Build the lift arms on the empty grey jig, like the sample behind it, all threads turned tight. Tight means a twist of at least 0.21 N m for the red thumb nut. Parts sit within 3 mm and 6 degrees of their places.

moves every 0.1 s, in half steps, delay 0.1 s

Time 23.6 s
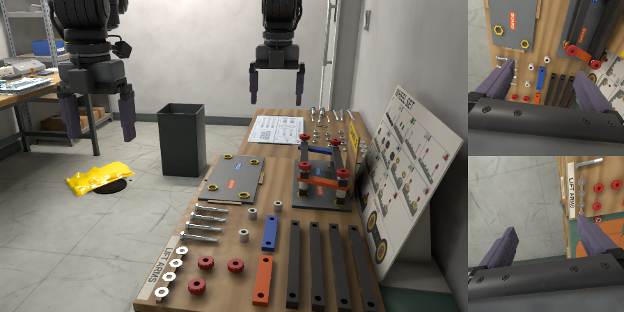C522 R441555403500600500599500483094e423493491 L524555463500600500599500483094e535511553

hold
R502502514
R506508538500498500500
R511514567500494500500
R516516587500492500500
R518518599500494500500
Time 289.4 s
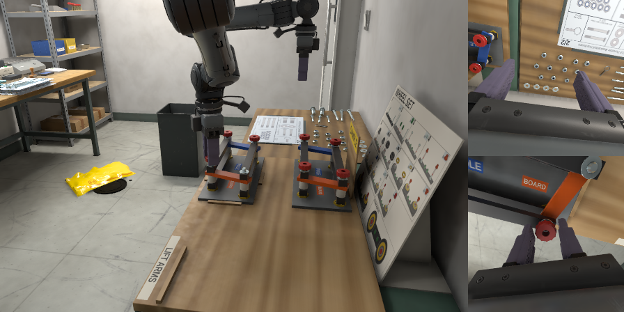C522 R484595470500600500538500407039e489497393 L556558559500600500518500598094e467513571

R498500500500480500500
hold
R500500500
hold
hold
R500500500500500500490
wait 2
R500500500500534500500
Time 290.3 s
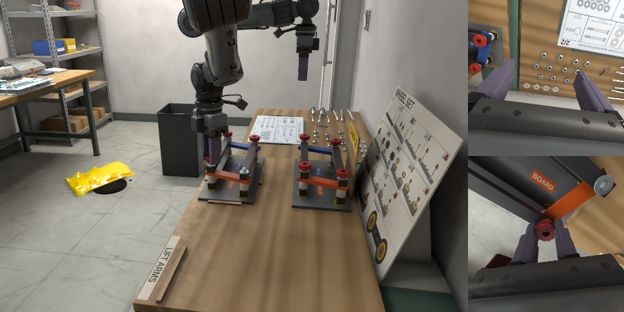C522 R484595470500600500556500417029e493496394 L556558559500600500518500598094e467513571

R500500500500570500500
R500500500500590500500
R500500500500600500500
R500500500500606500500
R500500500500608500500
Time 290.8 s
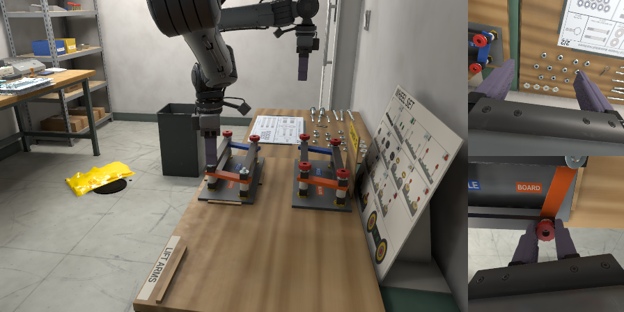C522 R484595470500600499496499400029e480498392 L556558559500600500518500598094e467513571

R500500500500608500500
R500500500500606498500
R500500500500606498500
R500500500500608500500
R500500500500608500500e426502523
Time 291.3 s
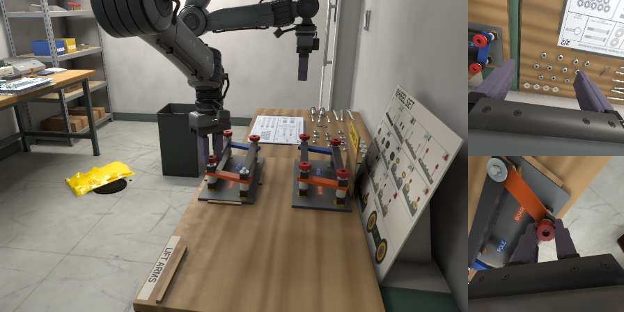C522 R484595470500600500412500452029e462499393 L556558559500600500518500598094e467513571

R500500500500606500500
R500500500500606500500
R500500500500606500500
R500500500498606500500
R500500500498606500500
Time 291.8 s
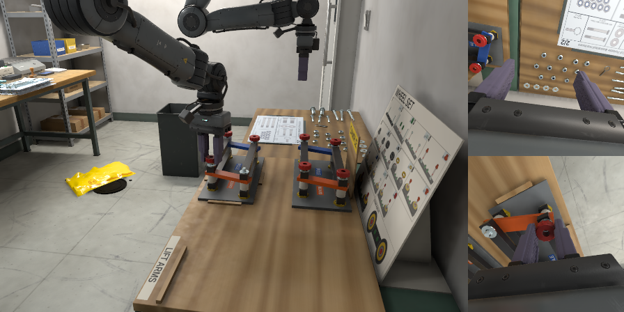C522 R484595470500600500413500550029e443499401 L556558559500600500518500598094e467513571

R500500500500606500500
R500500500500606500500
R500500500500606500500
R500500500500606500500
R500500500500606500500
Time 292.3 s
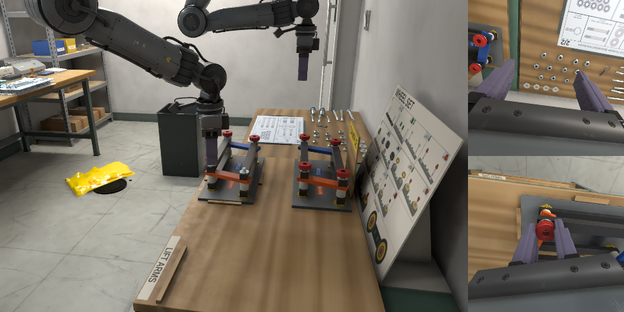C522 R484595470500600500497500600029e426498416 L556558559500600500518500598094e467513571

R500500500500606500500
R500500500500606502500
R500500502500606502500e471488598
R500500502500606500500
R500500500500606500500
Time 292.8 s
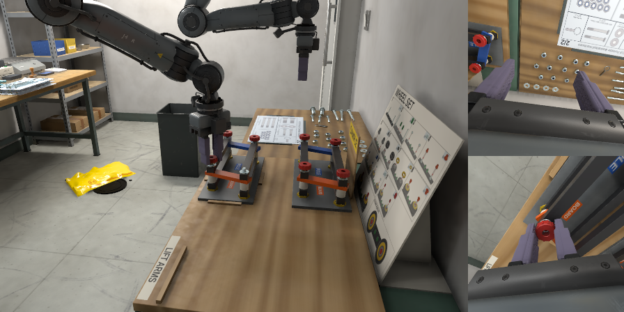C522 R484595470500600500584500554029e414495441 L556558559500600500518500598094e467513571

R500500500500606502500
R500500500500602502511e505480605
R500500500500574500500
R500500500500538500500
R500500500500486502500
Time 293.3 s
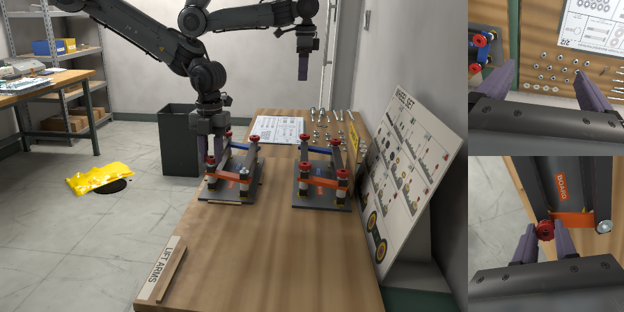C522 R484595470501600500594500466029e412489469 L556558559500600500518500598094e467513571

R500500500500440502500
R502500498500412500500
R502500500500398500500e503524387
R500500502500394500500
R500500500500394500500
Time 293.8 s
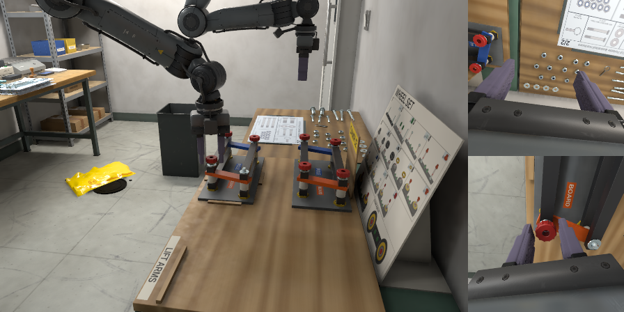C522 R484595470500600500598500520040e412493452 L556558559500600500518500598094e467513571

R500500500502394500500
R502500500502394500500
R500500500500394500500e547514401
R500498502500394500500
R500498500500394502500
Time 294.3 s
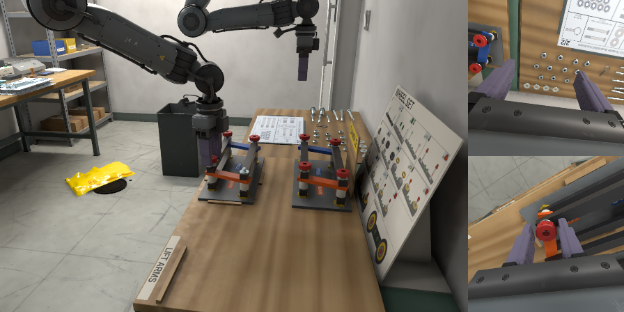C522 R484596470500600500534500594040e421498424 L556558559500600500518500598094e467513571

R502500502502394502500
R500502502502394500500
R500500502502396500500
R500500500500394500500
R502500500500394500500
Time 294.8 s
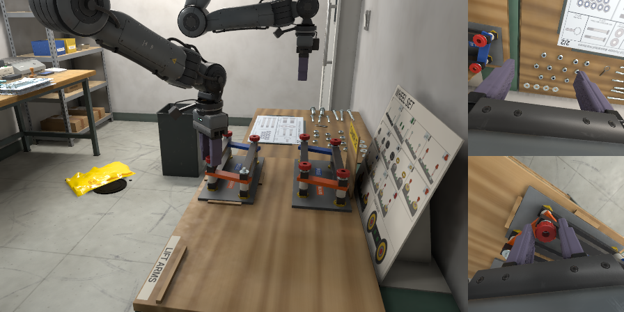C522 R484595470500600500438500578040e437499405 L556558559500600500518500598094e467513571

R500500500500394500500
R500500502502396502500
R500500502502396502500
R500500502500394500500
R500500500500394500500
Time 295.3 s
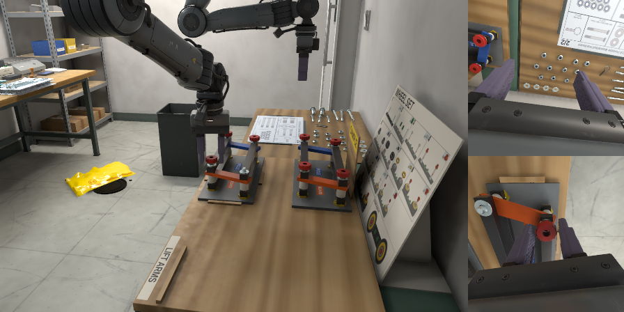C522 R484595470500600500401500489040e454499396 L556558559500600500518500598094e467513571

R500500500500394500500
R498500500500394500500
R500500500500394502500
R500500502500396502500
R500500502502396500500
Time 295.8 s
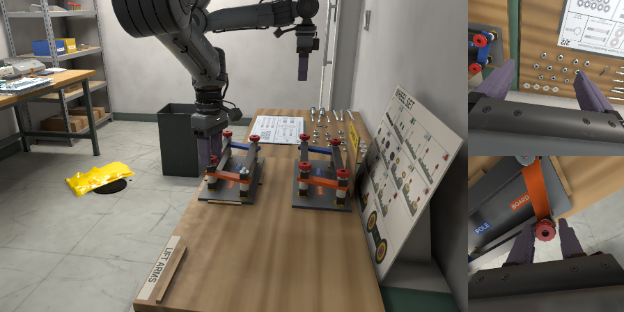C522 R484595470500600499458500409040e472498392 L556558559500600500518500598094e467513571

R500500500500394500500
R500500498500400502481
R500500500500426502500
R500500500500456500500
R498500502500480500500
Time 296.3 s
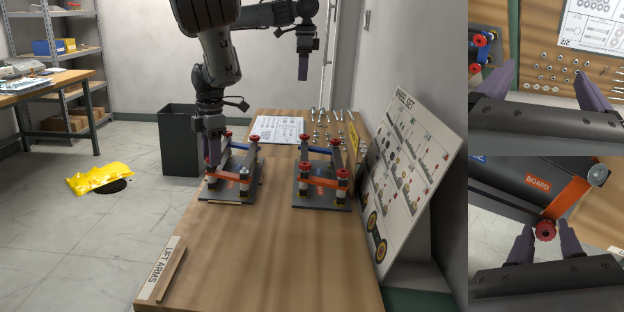C522 R484595470500600500549500413033e492497393 L556558559500600500518500598094e467513571

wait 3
R500500500500500500490
hold
hold
R500500500502534500500
R500500500502570500500
